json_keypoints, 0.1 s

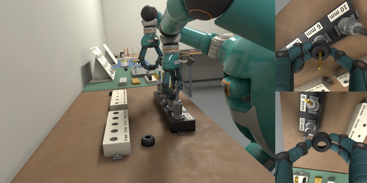R 411 -269 1041, 1 0 -100, 97 23 1, 33, tips 0 -26 145, 12 24 146, -12 25 146. L 373 -41 968, 0 -2 -100, 62 79 -1, 33, tips 0 25 145, 12 -25 146, -12 -24 147. Base. Camera 541 636 1175, -6 -96 -27, -99 8 -7
{"right": {"points": [410.2, -268.2, 1161.1, 385.5, -274.8, 1040.9, 436.9, -262.4, 1041.3], "thumb": [0.0, -25.5, 144.9], "index": [11.5, 23.9, 146.2], "middle": [-11.5, 24.8, 146.2]}, "left": {"points": [373.6, -39.1, 1087.9, 389.6, -20.3, 967.5, 357.2, -61.7, 968.2], "thumb": [0.0, 25.2, 145.0], "index": [11.5, -24.8, 146.2], "middle": [-11.5, -24.3, 146.6]}, "base": [0.0, 0.0, 0.000]}

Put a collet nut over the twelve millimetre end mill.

{"right": {"points": [379.4, -273.2, 1164.1, 362.8, -283.2, 1044.1, 396.2, -264.3, 1044.1], "thumb": [0.0, -11.4, 140.5], "index": [11.5, 13.0, 143.2], "middle": [-11.5, 13.9, 143.2]}, "left": {"points": [373.6, -39.3, 1087.0, 385.2, -25.9, 966.8, 361.7, -56.0, 967.2], "thumb": [0.0, 10.3, 140.1], "index": [11.5, -14.7, 143.7], "middle": [-11.5, -12.5, 143.5]}}
